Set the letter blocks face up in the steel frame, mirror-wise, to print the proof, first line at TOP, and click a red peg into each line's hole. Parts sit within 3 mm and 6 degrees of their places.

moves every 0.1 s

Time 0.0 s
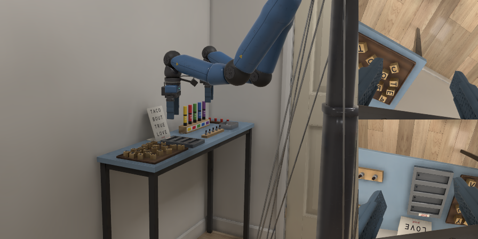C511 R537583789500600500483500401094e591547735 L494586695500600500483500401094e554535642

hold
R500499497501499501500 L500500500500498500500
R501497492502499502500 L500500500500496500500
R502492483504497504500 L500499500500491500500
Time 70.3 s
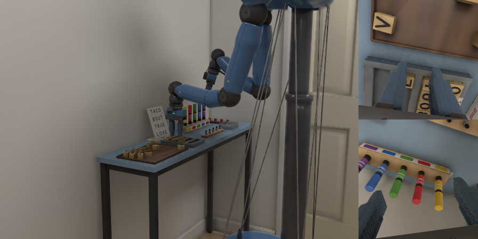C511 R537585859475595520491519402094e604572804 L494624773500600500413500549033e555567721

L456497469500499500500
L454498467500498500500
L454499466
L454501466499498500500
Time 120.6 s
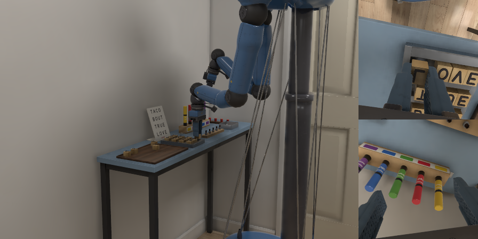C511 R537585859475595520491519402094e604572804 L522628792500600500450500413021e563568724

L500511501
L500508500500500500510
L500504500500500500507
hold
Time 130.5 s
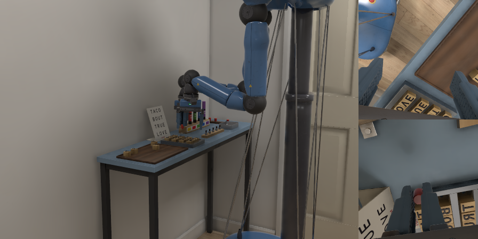C511 R502621818497600501585503447014e586570809 L512608742496600502400496506094e579572700

R473510471499495496500
R483512483499497498500
R492513493499498499500
R498508498
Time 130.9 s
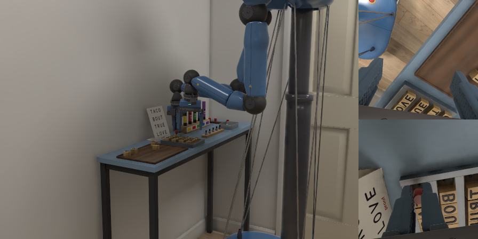C511 R496626811500600500587500451014e576568808 L512608742496600502400496506094e579572700

R500502499
hold
hold
R499503500
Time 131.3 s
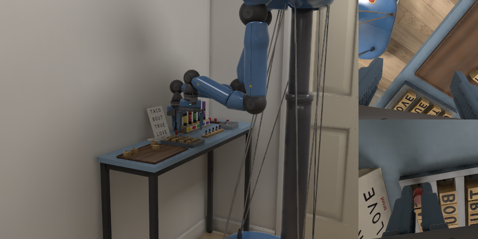C511 R496626811500600500587500451014e576568808 L512608742496600502400496506094e579572700

R499506500
R500509499
R500510499
R500509499
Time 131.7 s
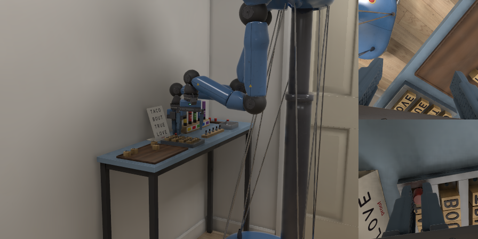C511 R496631811500600500587500451014e576568808 L512608742496600502400496506094e579572700

R500507500
R500507500
R500508500
R500507500
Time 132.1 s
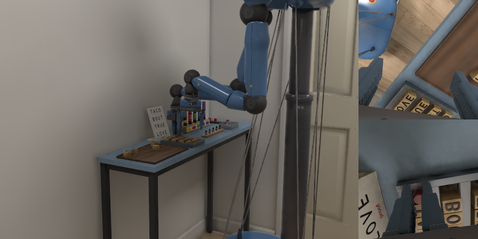C511 R496632811500600500587500451014e575568808 L512608742496600503400495506094e579572700

hold
hold
R500502500
R500499500500500500510
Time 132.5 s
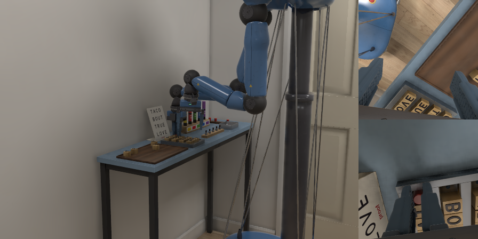C511 R496632811500600500587500451014e575568808 L512608742496600502400496506094e579572700

R500498500500500500508
hold
hold
R500498500
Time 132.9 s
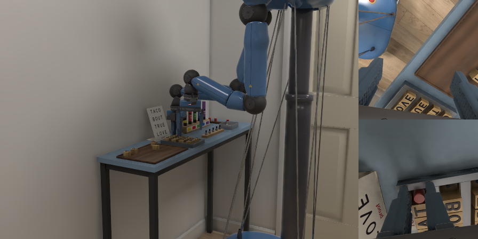C511 R496632811500600500587500451022e576568808 L512608742496600503400496506094e579572700

R500493500
R500488500
R500492500
R500497500
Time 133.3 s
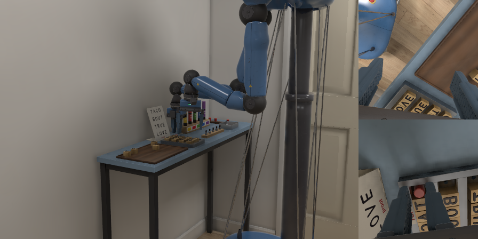C511 R496628811500600500587500451022e576568808 L512608742496600502400496506094e579572700

hold
R500500500500500500478
hold
hold
hold
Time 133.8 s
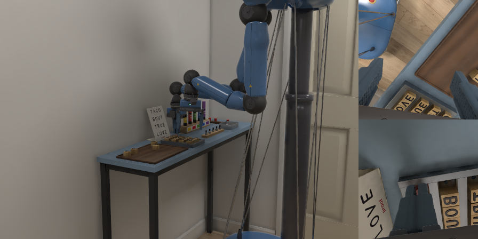C511 R496628811500600500587500451000e576568808 L512608742496600502400496506094e579572700

hold
hold
R501502500
R501505500
R500508500
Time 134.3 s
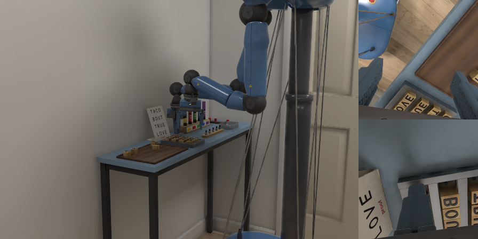C511 R496630811500600500587500451000e576568808 L512608742496600503400496506094e579572700

R500508500
R500508500
R500511500 L500500500
R500512500
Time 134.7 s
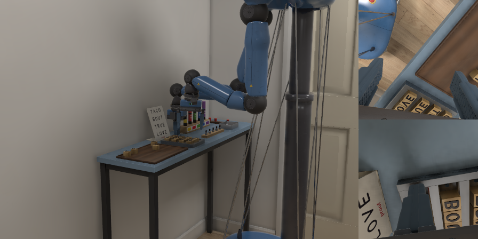C511 R496631811499600500587500451000e575568808 L512608742496600503400495506094e579571700

hold
hold
R500502500
R501493500500500499524
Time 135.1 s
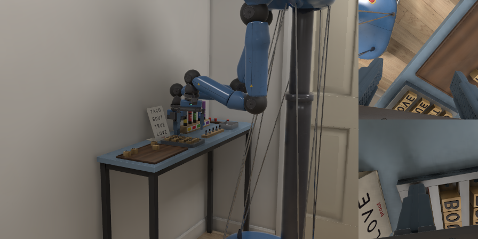C511 R496631811500600500587500451000e575568808 L512608742496600503400496506094e579572700

R502487502500500500500
R507484506
R516484514500501501500
R524485522500501502500
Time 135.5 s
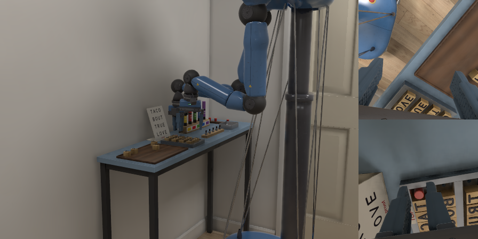C511 R499625814499600500587500450024e579569808 L512608742496600503400496506094e579572700

R532483532501502502500
R537481540501503501500
R539481543501504500500
R539483545501505500500
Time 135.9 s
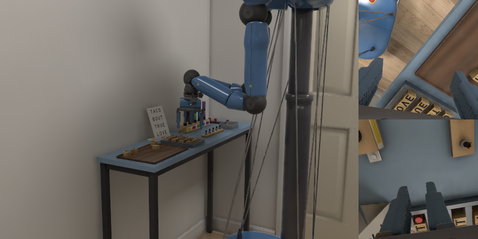C511 R512618828497600500585503447024e592571809 L512608742496600503400496506094e579572700

R539485546500507499500
R539487547500508498500
R538490549500509498500
R537492551500509498500
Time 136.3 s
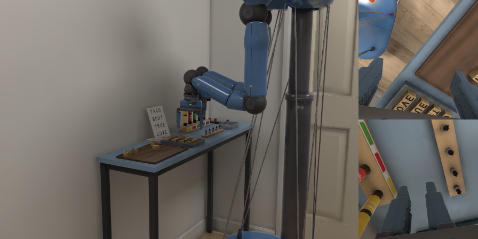C511 R529611848498600500579502439024e597572809 L512608742496600503400496506094e579572700

R535494552500509498500
R534495553501509499500
R533498554501508500500
R531500555502507500500
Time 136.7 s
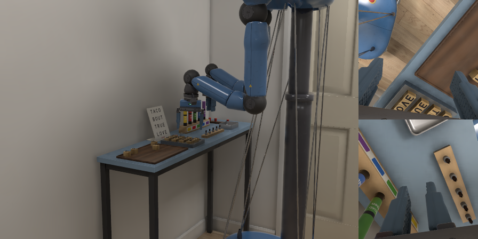C511 R544609871499600500570501429024e595571814 L512608742496600503400496506094e579572700

R528503557502506500500
R525506558502503500500
R519511559502499499500
R514516560501495499500
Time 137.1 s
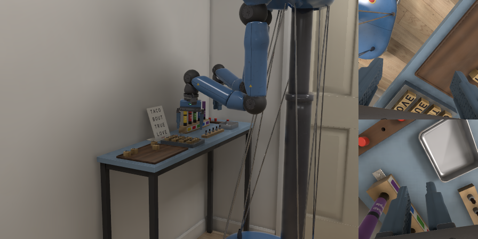C511 R555611896498600502566503425024e591569827 L512608742496600503400496506094e579572700

R507521559500489499500
R502525555500484499500
R497524545500483499500
R494520532500484499500
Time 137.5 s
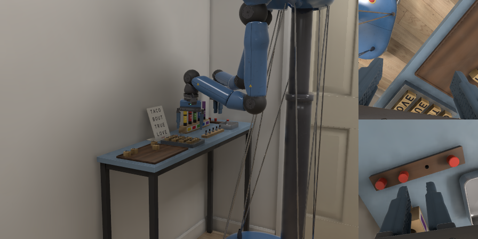C511 R557622922499600500580501440024e586561846 L512608742496600503400496506094e579572700

R494514519500488499500
R496509509500492500500
R498505503
R499501501
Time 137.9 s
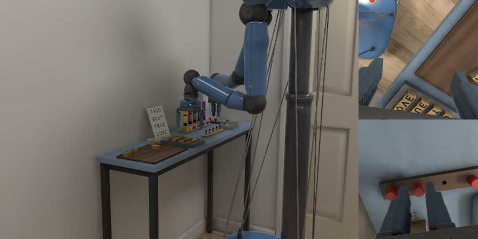C511 R556627927500600500587500451024e583557853 L512608742496600503400496506094e579572700

hold
hold
R500505500
R500510500
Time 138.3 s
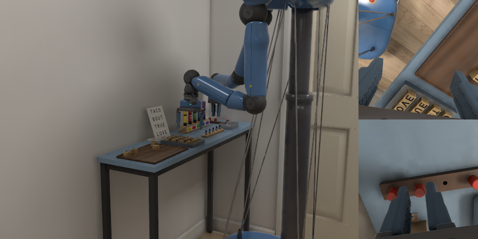C511 R556627927500600500587500451024e583557853 L512608742496600502400496506094e579572700

R500511500
R500508500
R500504500
hold
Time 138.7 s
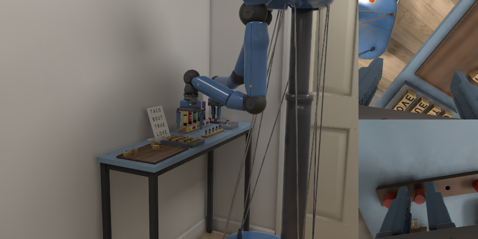C511 R556631927500600500587500451024e583557854 L512608742496600502400496506094e579572700

hold
R500500500500500500476
hold
hold
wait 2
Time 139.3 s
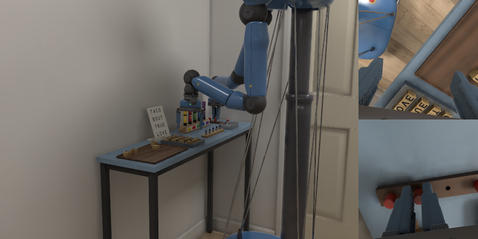C511 R555631927500600500587500451014e583557854 L512608742496600502400496506094e579572700

hold
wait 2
R500489499
R500479499
R501479497500502500500
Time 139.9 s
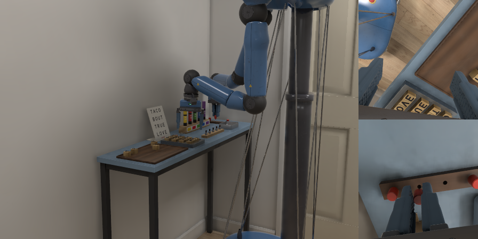C511 R556626927500600500587500450014e583558852 L512608742496600502400496506094e579572700

R503482493500504500500
R504483484501509500500
R505483472502514500500
R503481459501516501500
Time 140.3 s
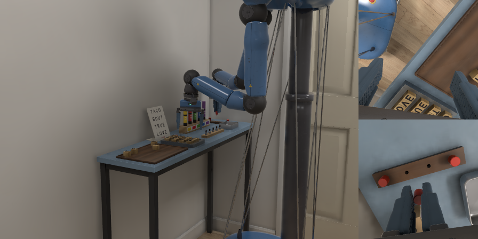C511 R557618918499600502578502437014e586563844 L512608742496600502400496506094e579572700

R500479448500517501500
R495482443500514500500
R489487441499509500500
R483493442497504500500
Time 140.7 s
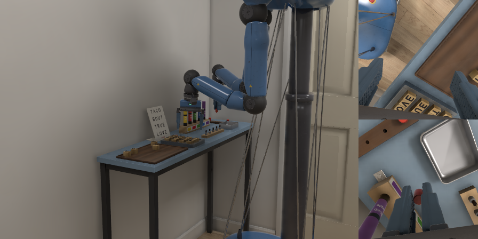C511 R554611893499600503565503424014e591570825 L512608742496600502400496506094e579572700

R478497443497501499500
R474500444497498499500
R472503445497496499500
R471505446498495499500
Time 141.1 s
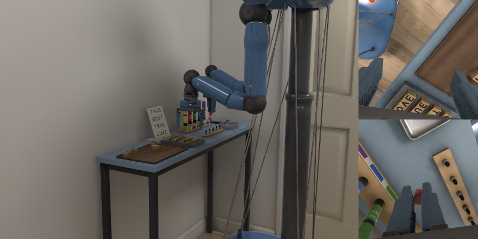C511 R544611869501600499568499427014e595571813 L512608742496600502400496506094e579572700

R470506446499495499500
R469507447499494500500
R468508448499493500500
R468510448499492500500
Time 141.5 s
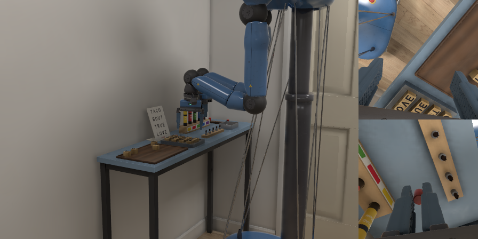C511 R530614846503600500575498433014e598572809 L512608742496600502400496506094e579572700

R467510448500492501500
R467510449500493501500
R467511449499492501500
R466510449499492502500
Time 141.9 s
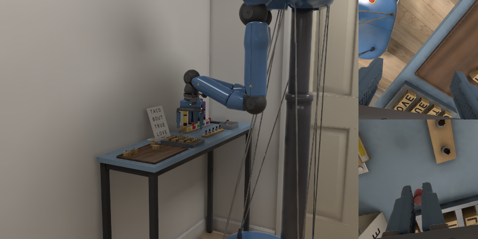C511 R518618826502600500581498441014e594571808 L512608742496600502400496506094e579572700

R467510450500492502500
R472510458500493501500
R479510468499495501500
R487512481499497501500
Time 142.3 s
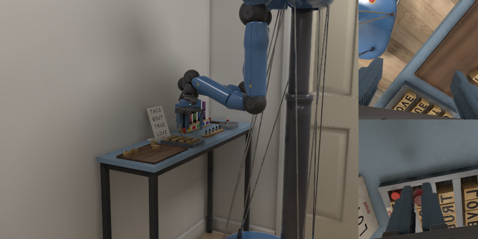C511 R507622808501600500586500449014e586571807 L512608742496600502400496506094e579572700

R494514491
R498509497
hold
R500500500
hold
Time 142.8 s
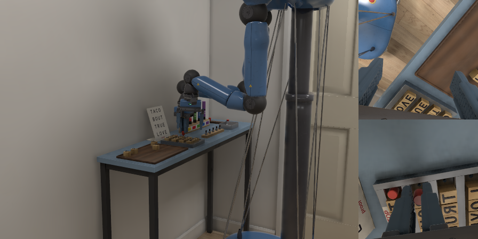C511 R505626806500600500587500450014e585570807 L512608742496600502400496506094e579572700

R500501500
R501505500
R501509500
R501510500
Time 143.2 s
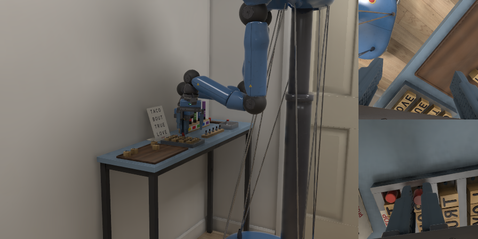C511 R505629806500600500587500450014e585570807 L512608742496600502400496506094e579572700

R500508500
R500507500
R500506500
R501507500
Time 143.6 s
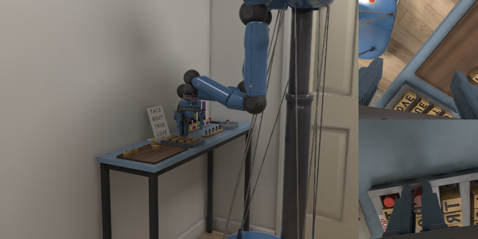C511 R505631806500600500587500450014e585570807 L512608742496600503400496506094e579572700

R501509500
hold
hold
hold
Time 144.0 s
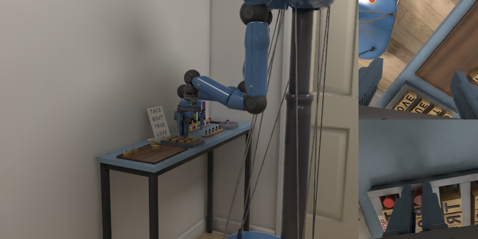C511 R505632806499600500587501450014e585570807 L512608742496600503400496506094e579572700

R501504500
R501501500500500499510
R501500500500500499508
hold
